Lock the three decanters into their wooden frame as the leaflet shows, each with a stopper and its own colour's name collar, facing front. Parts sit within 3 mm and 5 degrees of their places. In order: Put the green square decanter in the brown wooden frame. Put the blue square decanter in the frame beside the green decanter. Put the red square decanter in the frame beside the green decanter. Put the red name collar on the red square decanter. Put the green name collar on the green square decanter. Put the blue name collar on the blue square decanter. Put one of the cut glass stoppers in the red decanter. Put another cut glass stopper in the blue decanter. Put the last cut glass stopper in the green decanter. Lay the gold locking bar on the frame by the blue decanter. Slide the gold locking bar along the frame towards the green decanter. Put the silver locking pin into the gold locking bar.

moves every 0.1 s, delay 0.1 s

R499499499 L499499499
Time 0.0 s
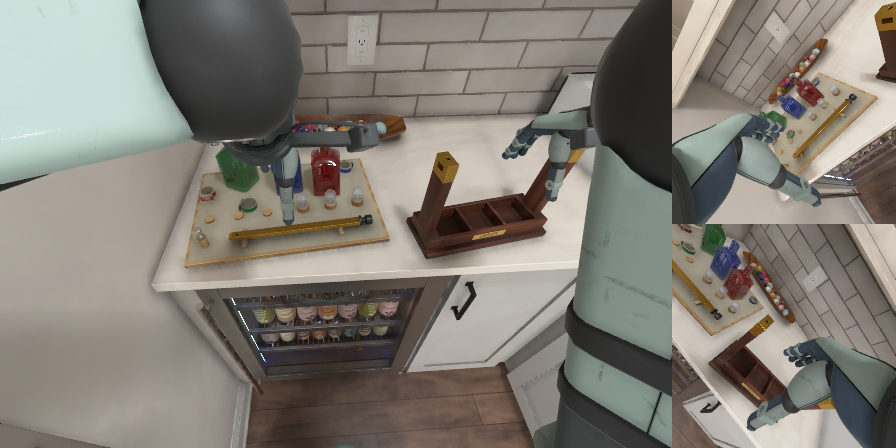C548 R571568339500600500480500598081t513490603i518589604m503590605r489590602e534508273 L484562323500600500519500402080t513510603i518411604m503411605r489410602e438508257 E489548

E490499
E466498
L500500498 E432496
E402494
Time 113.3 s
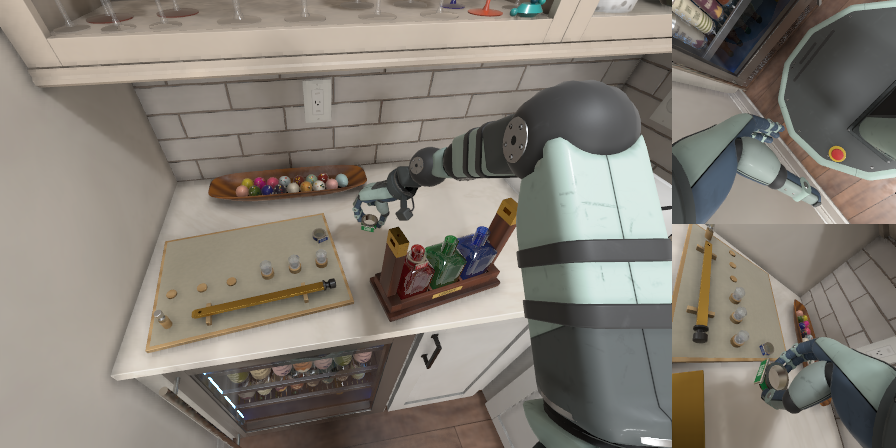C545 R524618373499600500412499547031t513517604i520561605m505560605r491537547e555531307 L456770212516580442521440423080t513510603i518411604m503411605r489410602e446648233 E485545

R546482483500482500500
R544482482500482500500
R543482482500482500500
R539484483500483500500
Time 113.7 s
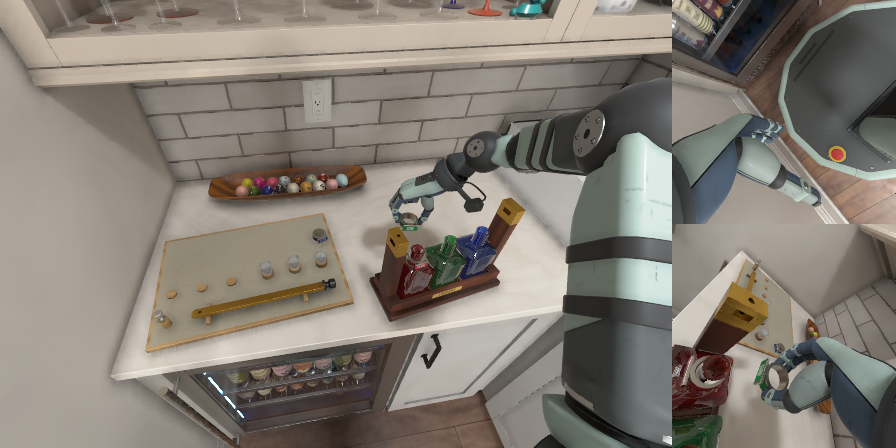C545 R544610366499600500402499520031t513517604i520561605m505560605r491537547e568531304 L456770212516580442521440423080t513510603i518411604m503411605r489410602e446648233 E485545

R533486484499486500500
R527488486499489500500
R520491489500491500500
R513494492500494499500
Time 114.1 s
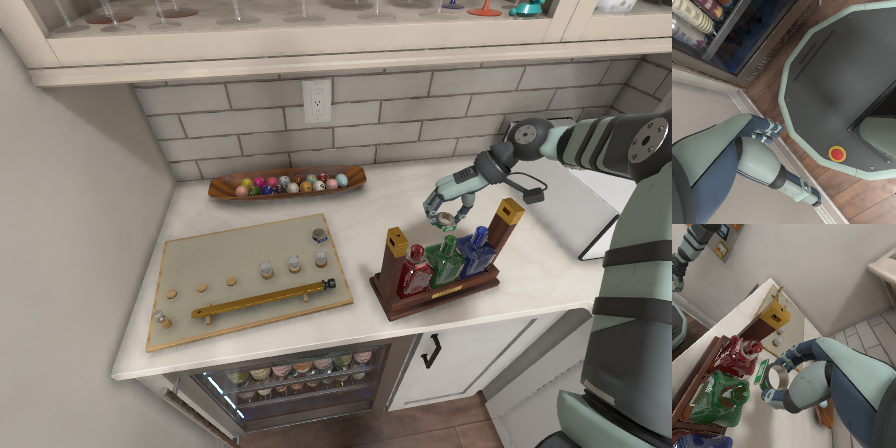C545 R558605360499600500400499501031t513517604i520561605m505560605r491537547e577533302 L456770212516580442521440423080t513510603i518411604m503411605r489410602e445648233 E485545

R507496494500496499500
R502497496
hold
R499499499
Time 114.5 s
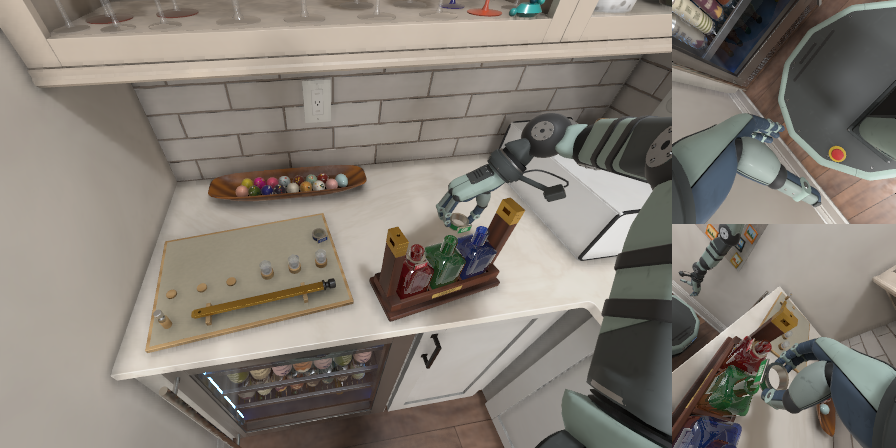C545 R561604358500600500400500495031t513517604i520561605m505560605r491537547e579533302 L456770212516580442521440423080t513510603i518411604m503411605r489410602e446648233 E485545

hold
hold
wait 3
R497499497
hold
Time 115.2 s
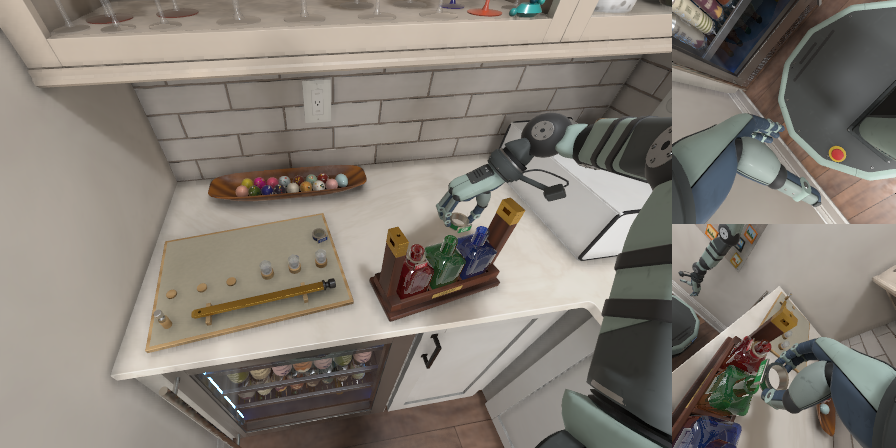C545 R561604358500600500400500496031t513517604i520561605m505560605r491537547e578533302 L456770212516580442521440423080t513510603i518411604m503411605r489410602e446648233 E485545

hold
hold
R499504498
R499510498
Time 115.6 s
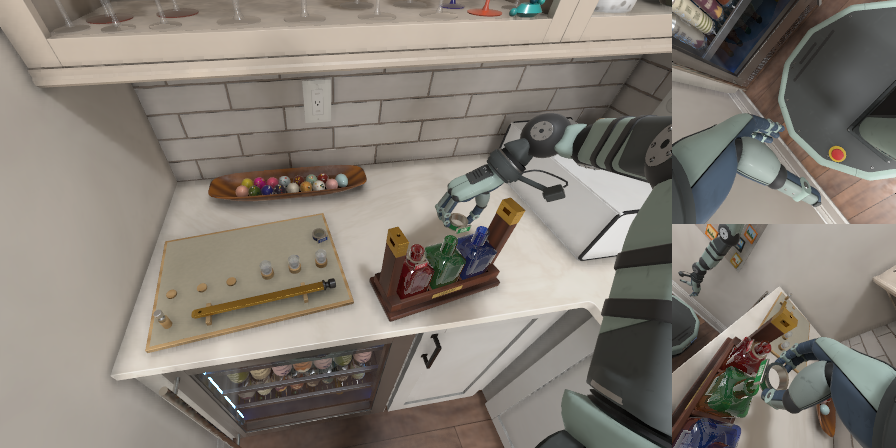C545 R561604358500600500400500495031t513517604i520561605m505560605r491537547e578533302 L456770212516580442521440423080t513510603i518411604m503411605r489410602e446648233 E485545

R499517498499499499500
R499522497499499498500
R499519498500499498500
R500514498
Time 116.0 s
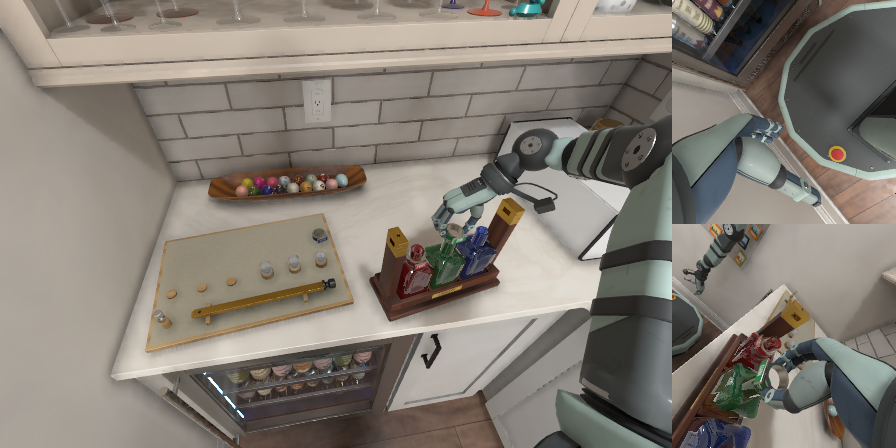C545 R561613357502600499400502494031t513517604i520561605m505560605r491537547e576536305 L456770212516580442521440423080t513510603i518411604m503411605r489410602e446648233 E485545

R500512498
R500513498
R499516498
R499518498
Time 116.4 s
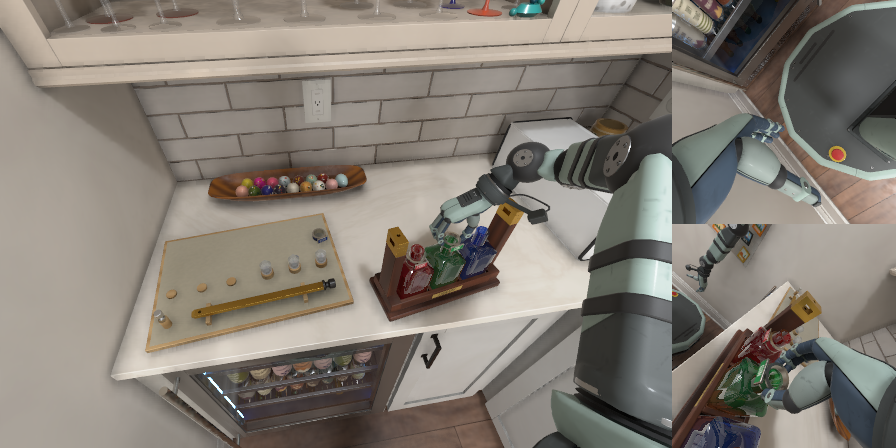C545 R561619357502600499400502494031t513517604i520561605m505560605r491537547e575539307 L456770212516580442522440423080t513510603i518411604m503411605r489410602e445648233 E485545

R499515499
R499509499
R499503498
hold
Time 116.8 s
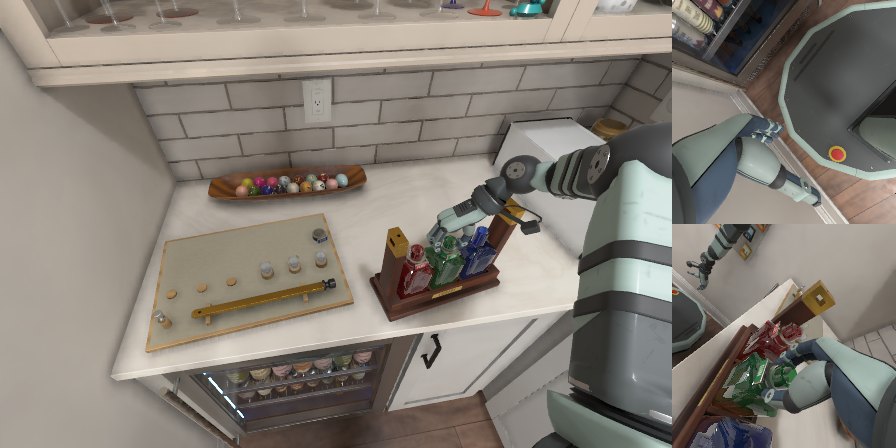C545 R561624358502600499400502494031t513517604i520561605m505560605r491537547e575541309 L456770212516580442521440423080t513510603i518411604m503411605r489410602e446648233 E485545

hold
Rt501513498i499493499m500495499
Rt500505500i500498500m500498500
Rt500499500i500501500m500501500
hold
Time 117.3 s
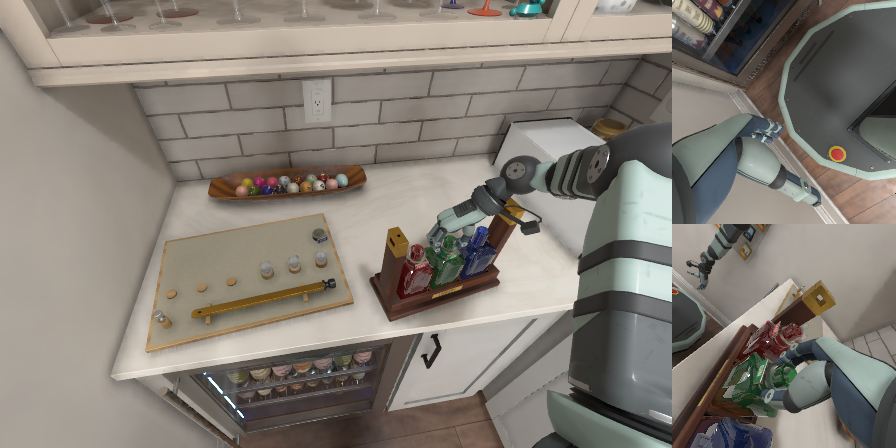C545 R561624358502600499400502494034t512515605i521562605m505561605r491537547e575541309 L456770212516580442521440423080t513510603i518411604m503411605r489410602e446648233 E485545

Ri500501500m500501500
Rt500500499i500501500m500501500
Rt500498500i500503500m500503500
Rt500495500i500505500m500506500r500499502
Rr500498505
Rt500498500r500498505
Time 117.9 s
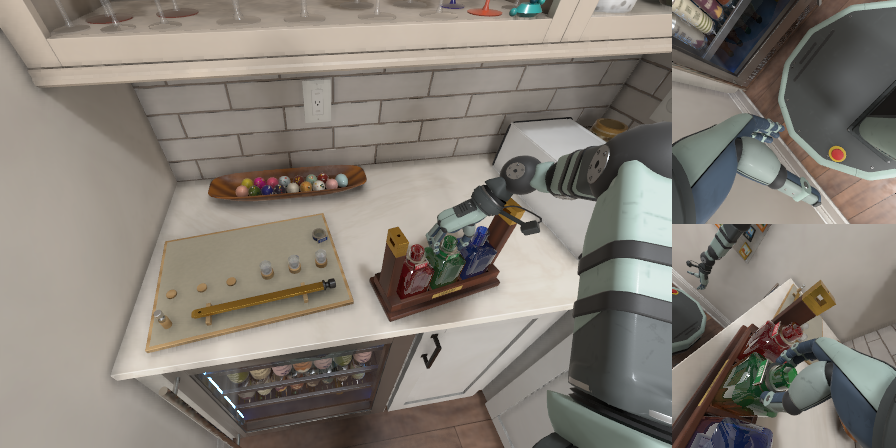C545 R561624358502600499400502494042t512512604i521566605m505566605r491536548e574541309 L456770212516580442521440423080t513510603i518411604m503411605r489410602e446648233 E485545

Rm500502500r500499505
Rr500499504
Ri499500500
hold
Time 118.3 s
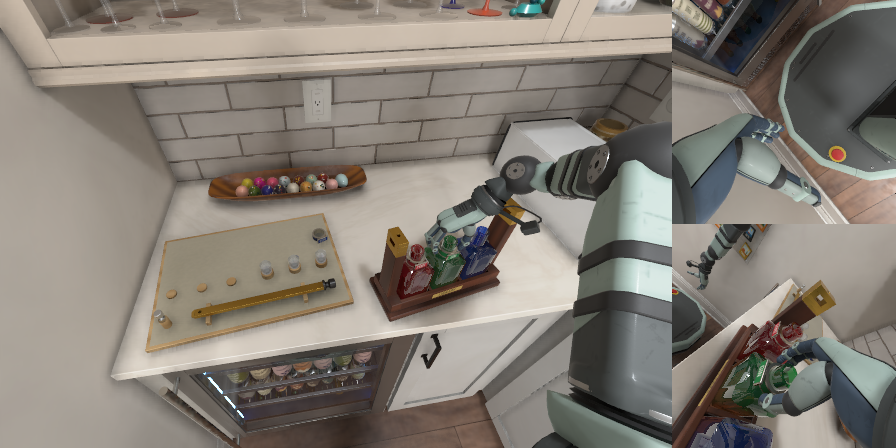C545 R561624358502600499400502494045t512510604i520568605m505568605r492534554e574541309 L456770212516580442521440423080t513510603i518411604m503411605r489410602e446648233 E485545

Rr500500501
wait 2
R499494499t500497500i500504500m500503500
R499487499
R499477499m500503500
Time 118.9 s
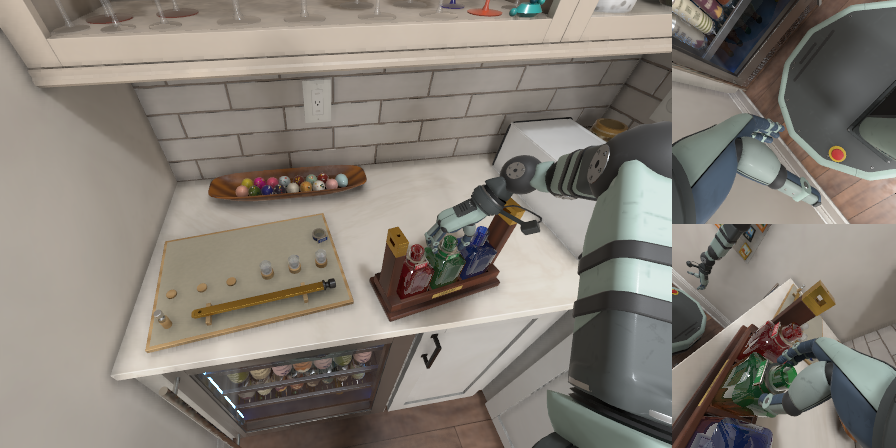C545 R561622358502600499400502494048t512509604i520570605m505570605r492534555e575540308 L456770212516580442521440423080t513510603i518411604m503411605r489410602e446648233 E485545

R498470499
R494473501500502500500
R489482504500505500500t500498500i500501500m500501500
R482490508500508500500t500497500i500502500m500502500
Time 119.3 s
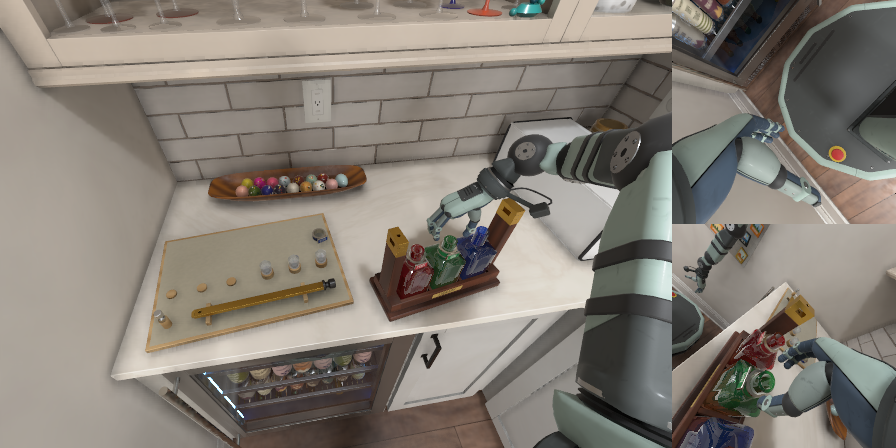C545 R559612359502600499400502496051t512508604i520572605m505572605r492534555e575535305 L456770212516580442521440423080t513510603i518411604m503411605r489410602e446648233 E485545

R476495512500511501500
R469497516501515501500
R464498519501517501500
R460502519501518500500
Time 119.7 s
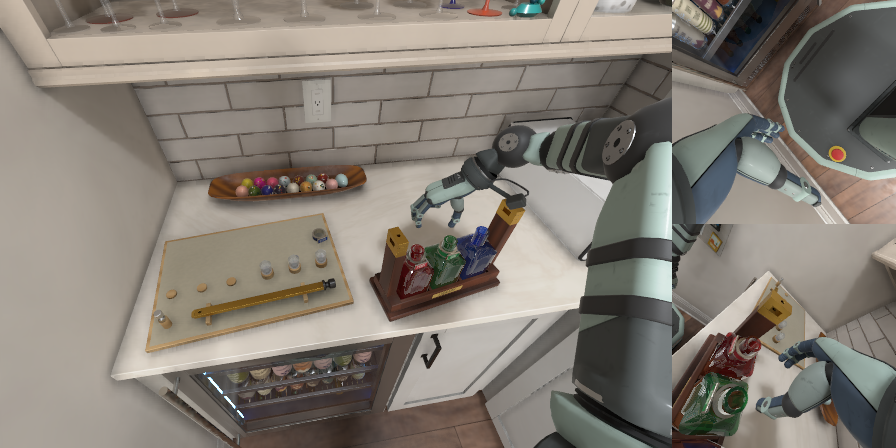C545 R548610365501600499401501515056t512505604i520573605m505573605r492534555e568532306 L456770212516580442522440423080t513510603i518411604m503411605r489410602e445648233 E485545

R458507519501518500500
R457512519501518500500
R456516519501519500500
R456519519501519500500
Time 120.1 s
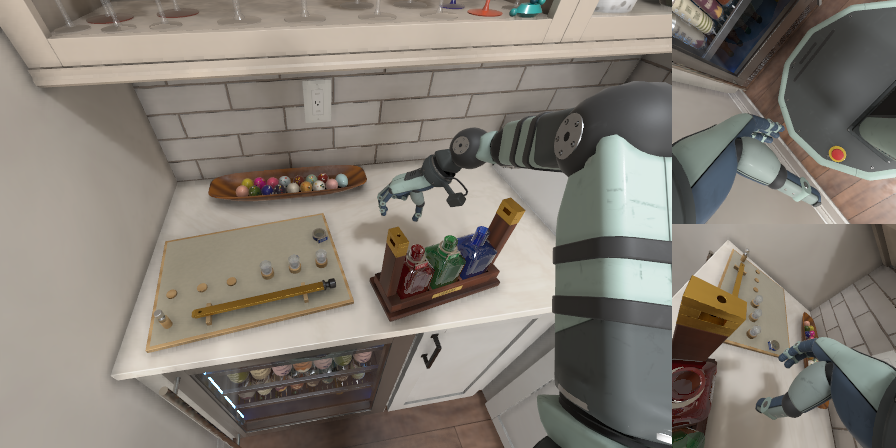C545 R530614374500600499409501541056t512505604i520573605m505573605r492534555e555532308 L456770212516580442521440423080t513510603i518411604m503411605r489410602e446648233 E485545

R456520518501518500500
R456521518501518500500
R456521519501518499500
R458521520502518499500
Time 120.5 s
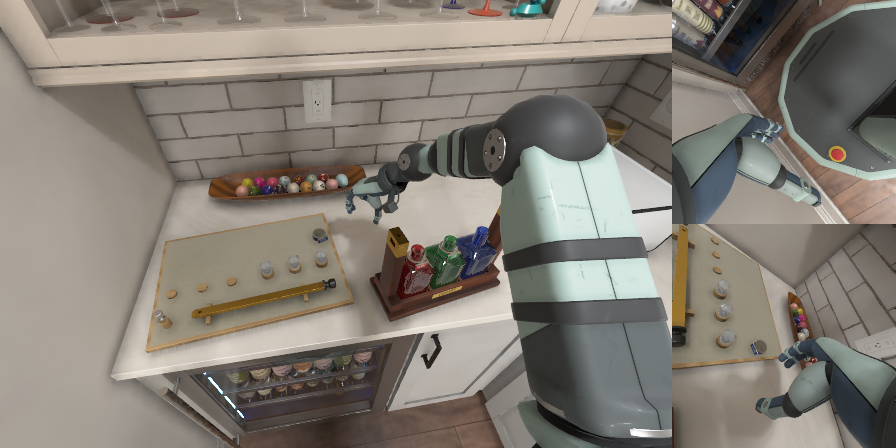C545 R511623383501600500424501565056t512505604i520573605m505573605r492534555e541539312 L456770212516580442521440423080t513510603i518411604m503411605r489410602e446648233 E485545

R460521520503518498500
R465521518503516497500
R470519516503514497500
R478515513503511497500
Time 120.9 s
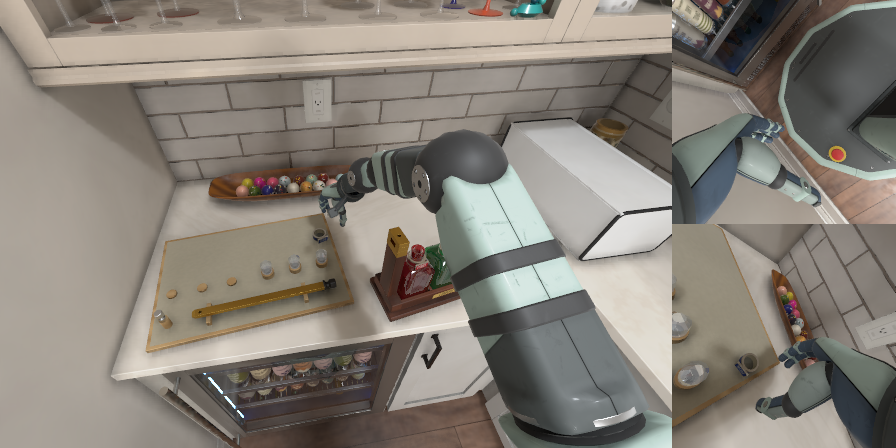C545 R495633392504600502442501582056t512505604i520573605m505573605r492534555e527550314 L456770212516580442521440423080t513510603i518411604m503411605r489410602e446648233 E485545

R483511510503508497500
R489507506502506498500
R494505503501504499500
hold
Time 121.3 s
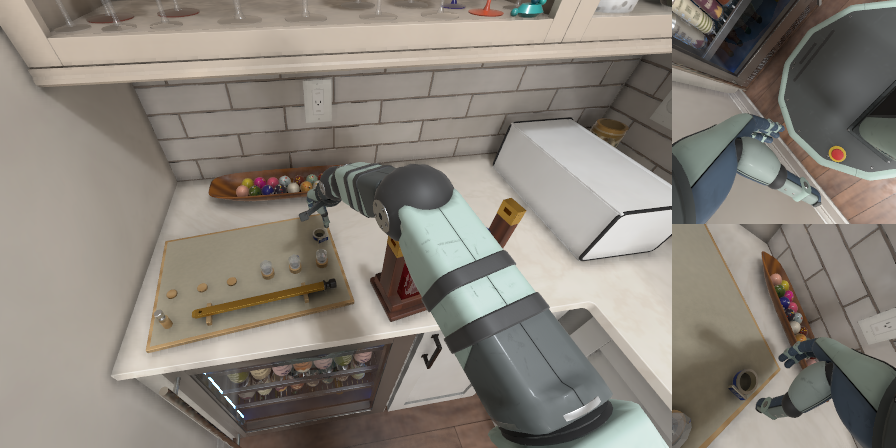C545 R488638396508600504452500588056t512505604i520573605m505573605r492534555e521557314 L456770212516580442521440423080t513510603i518411604m503411605r489410602e446648233 E485545

hold
R501498499
hold
hold
hold
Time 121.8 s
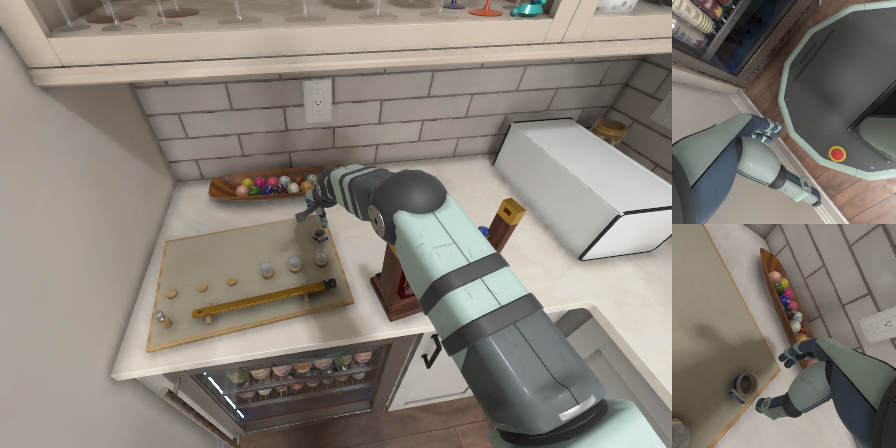C545 R488638396509600504453500588056t512505604i520573605m505573605r492534555e521558314 L456770212516580442521440423080t513510603i518411604m503411605r489410602e446648233 E485545

hold
hold
R503499499
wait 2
R501500499
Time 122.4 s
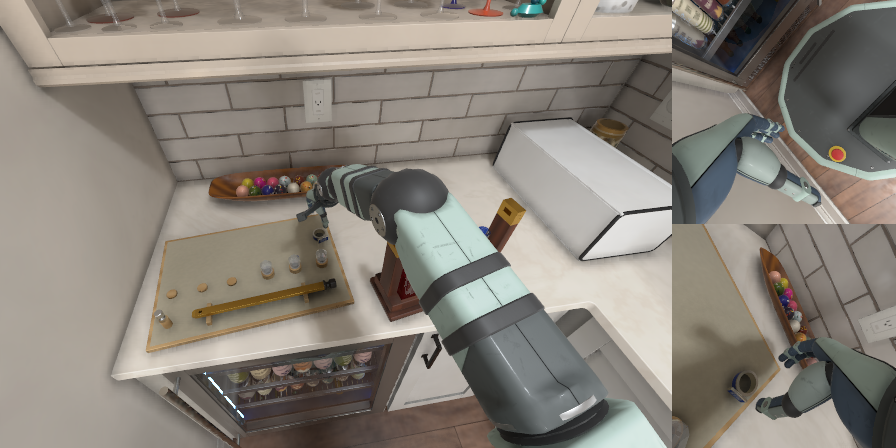C545 R488638396509600505453500588056t512505604i520573605m505573605r492534555e521557314 L456770212516580442521440423080t513510603i518411604m503411605r489410602e446648233 E485545

hold
hold
R500504498500499500500
R500510497500498500500
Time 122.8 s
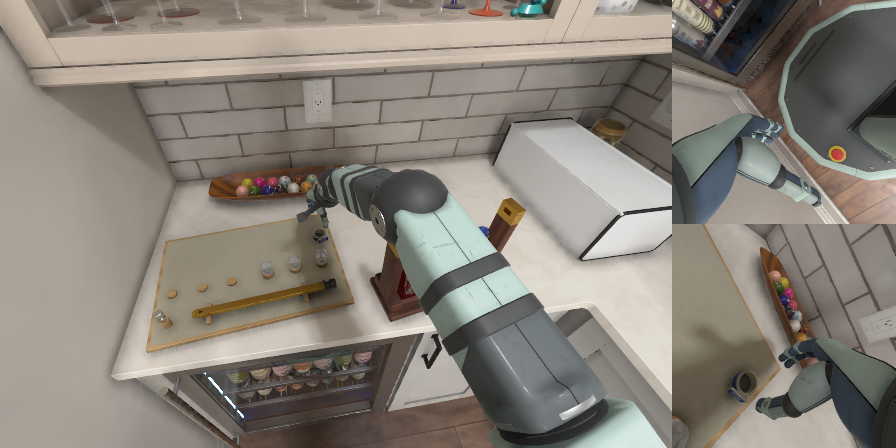C545 R488639396509600504452500588056t512505604i520573605m505573605r492534555e521558314 L456770212516580442521440423080t513510603i518411604m503411605r489410602e446648233 E485545

R500519496500497500500
R500525495500496500500
R500525496500497500500
R501520498
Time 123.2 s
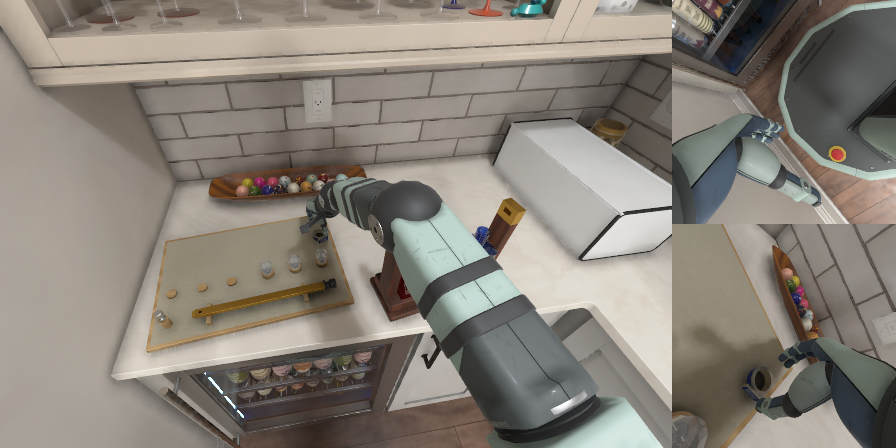C545 R488648395508600505448500585056t512505604i520573605m505573605r492534555e522564315 L456770212516580442521440423080t513510603i518411604m503411605r489410602e446648233 E485545

R501515498500499500500
R502511498
R501505499
hold
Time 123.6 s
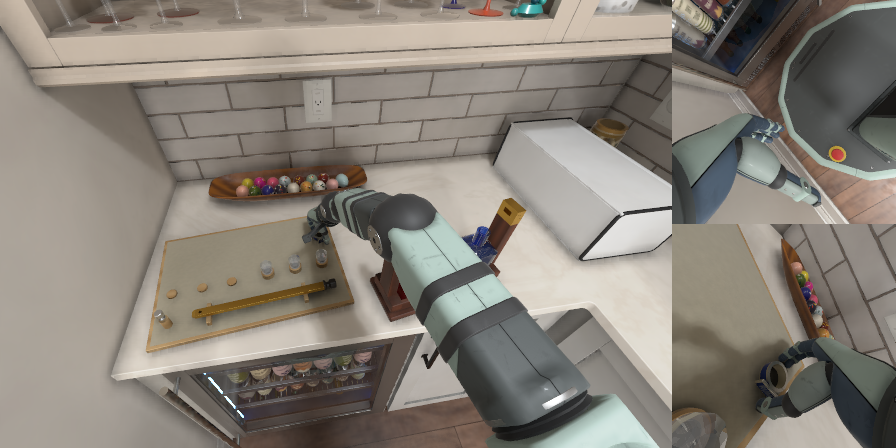C545 R488654395508600505447500585056t512505604i520573605m505573605r492534555e522569316 L456770212516580442521440423080t513510603i518411604m503411605r489410602e446648233 E485545

hold
Rt500502500i500499500m500499500
Rt500506500i500495500m500495500
hold
Rt500505500i500495500m500495500
Rt500505500i500495500m500495500
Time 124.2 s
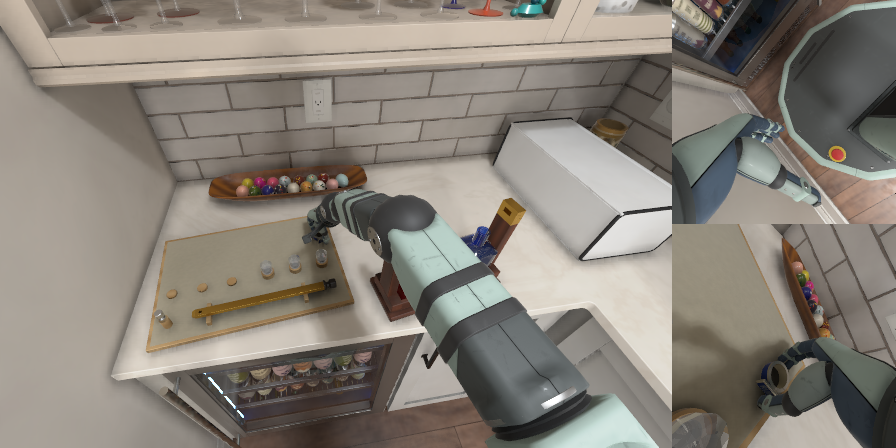C545 R488654395508600505447501585046t512510604i520569605m505569605r492534555e522569316 L456770212516580442521440423080t513510603i518411604m503411605r489410602e446648233 E485545

Ri500495500m500495500
Rt500504500i500495500m500495500
Rt500504500i500495500m500495500
Rt500499500i500501500m500495500
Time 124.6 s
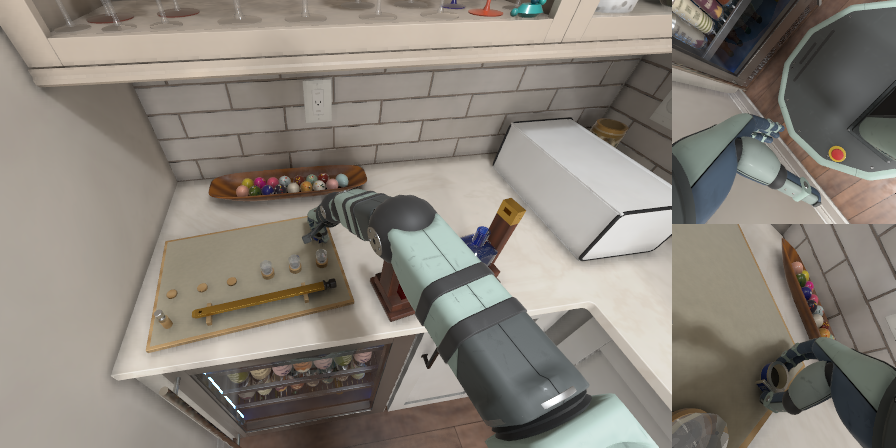C545 R488654395508600505447501585038t512513604i520564605m505563605r492534555e522569316 L456770212516580442521440423080t513510603i518411604m503411605r489410602e446648233 E485545

Rt501503500i500498500m500499500
R501500499t501511499i500495499m500497499r500500498
Rt501518497i499492499m500494498
Rt501518496i499492498r500500497
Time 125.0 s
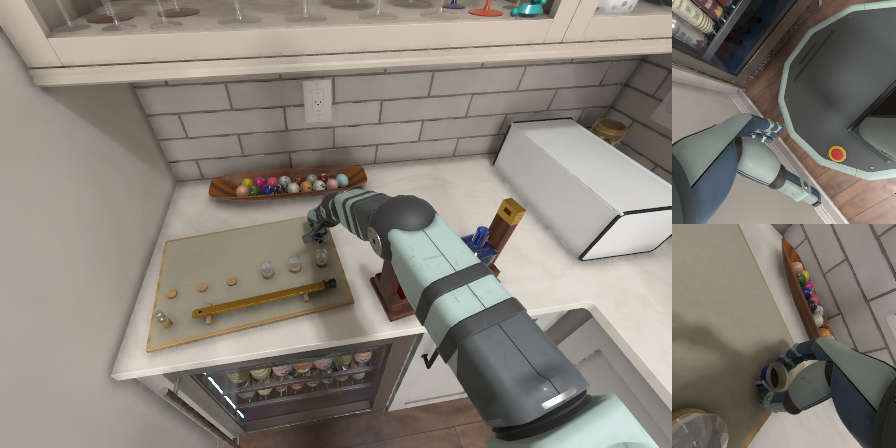C545 R488654395508600505447500585036t513514605i520563605m505562605r492534554e522569316 L456770212516580442521440423080t513510603i518411604m503411605r489410602e446648233 E485545

Rt501519496i499490498m500491497
Rt501518496r500500498
Rr500500498
Rr500500498
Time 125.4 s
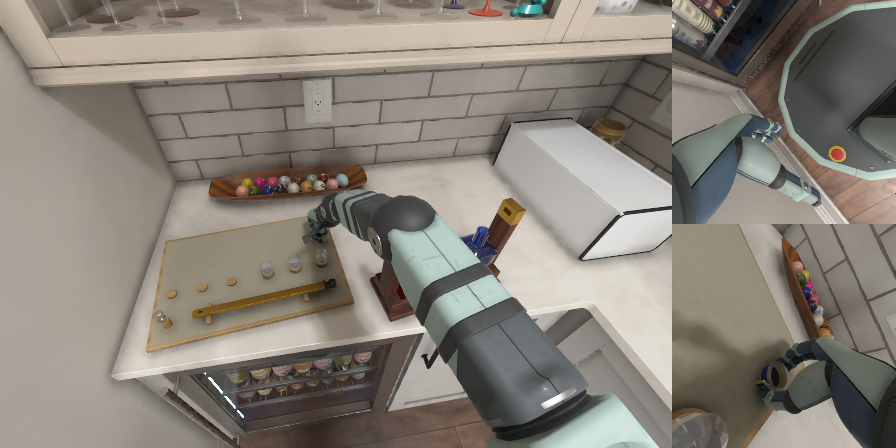C545 R488654395508600505447501585034t512515604i520563605m506562605r492534551e522569316 L456770212516580442521440423080t513510603i518411604m503411605r489410602e446648233 E485545

R500499498
R500494498r500501498
R500487498
R505480497
R513475495500500501500r500501498
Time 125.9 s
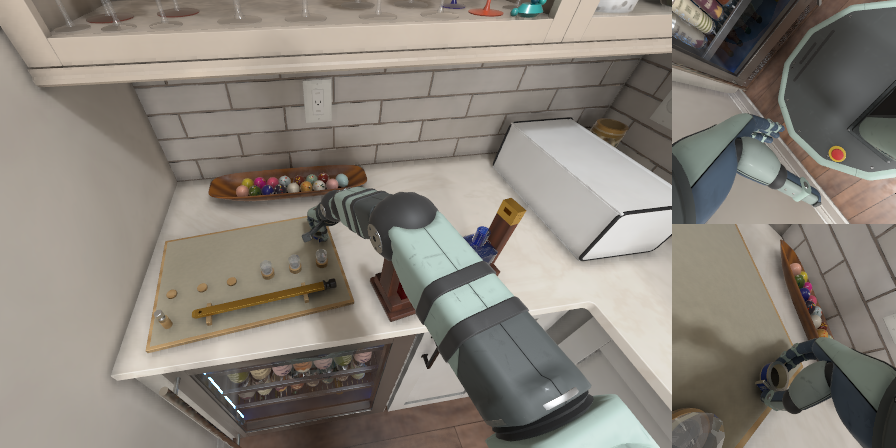C545 R488651395508600505447501585034t512515604i520563605m506562605r492535549e522564315 L456770212516580442521440423080t513510603i518411604m503411605r489410602e446648233 E485545

R526473492499501502500
R537472490498501503500
R544471489498501503500
R546470488498501503500
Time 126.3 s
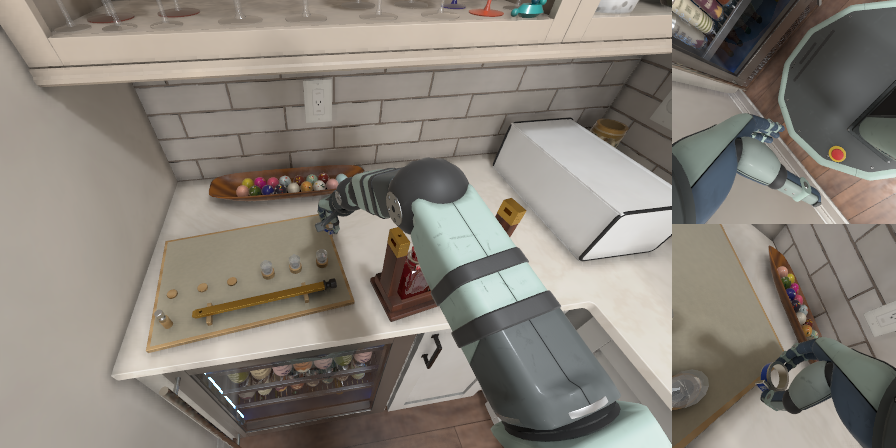C545 R500639392505600503448500586034t512515604i520563605m506562605r491535547e531548314 L456770212516580442521440423080t513510603i518411604m503411605r489410602e446648233 E485545

R547471487498502503500
R547472486498502503500
R548474485499503502500
R548476484499503501500
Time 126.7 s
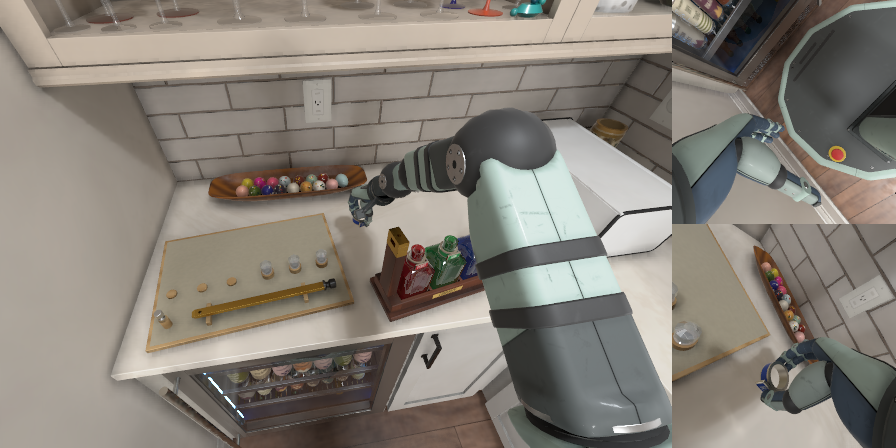C545 R520627386501600501451500587034t512515604i520563605m506562605r491535547e544535310 L456770212516580442521440423080t513510603i518411604m503411605r489410602e446648233 E485545

R549478483499503500500
R549479482500504500500
R549479482500504499500
R549480481500504498500
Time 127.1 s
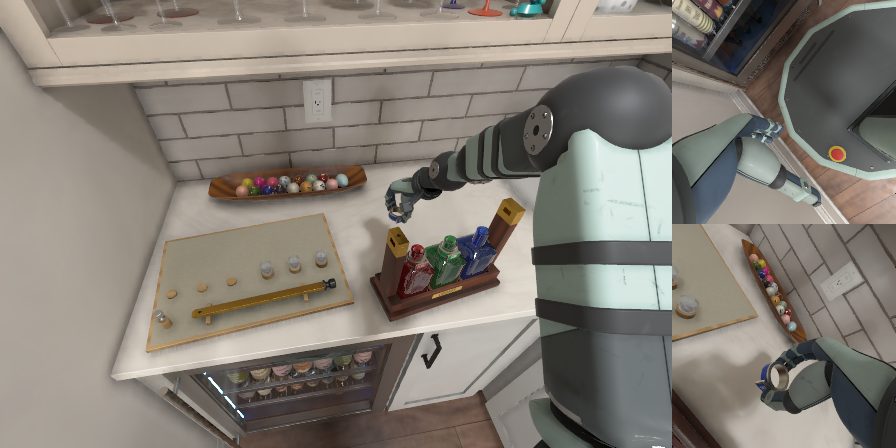C545 R541618379500600501456499590034t512515604i520563605m506562605r491535547e555525302 L456770212516580442521440423080t513510603i518411604m503411605r489410602e446648233 E485545

R548481481500504498500
R548481480501505497500
R548482480501504496500
R546483480501504495500
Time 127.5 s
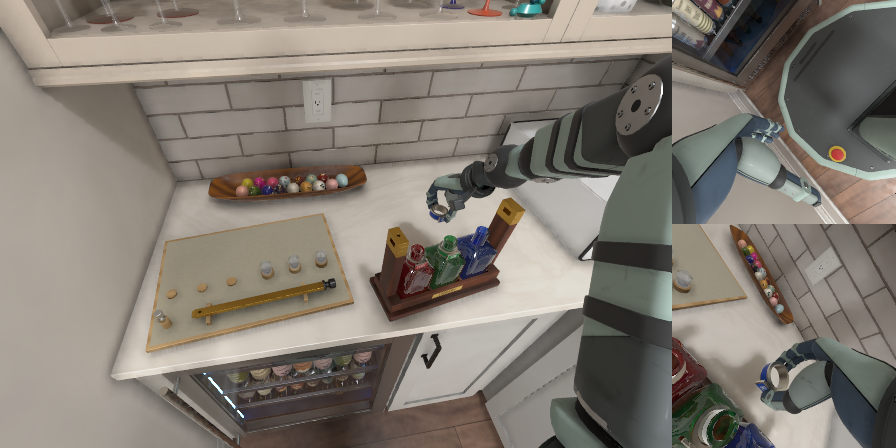C545 R563610371503600502462500593034t512515604i520563605m506562605r492535547e564518294 L456770212516580442521440423080t513510603i518411604m503411605r489410602e446648233 E485545

R539486483501503496500
R531488486501502496500
R521492490500502497500
R512494494
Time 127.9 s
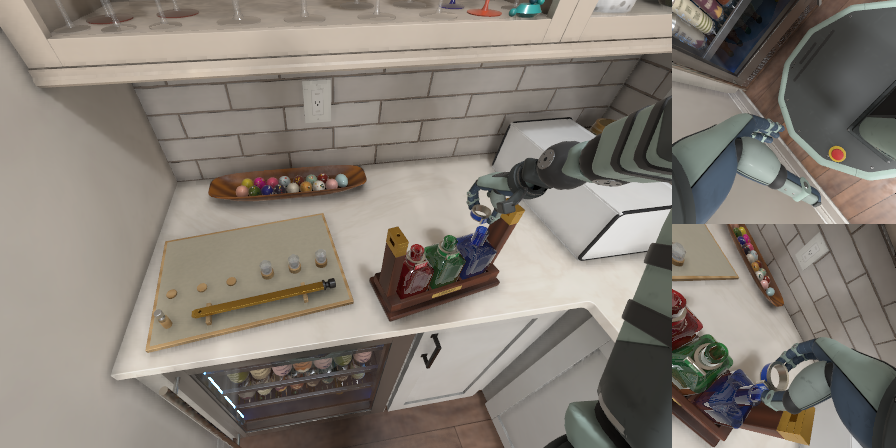C545 R579605365509600503466500594034t512515604i520563605m506562605r492535547e567515288 L456770212516580442521440423080t513510603i518411604m503411605r489410602e445648233 E485545

R505497497500501499500
R501498498
hold
hold
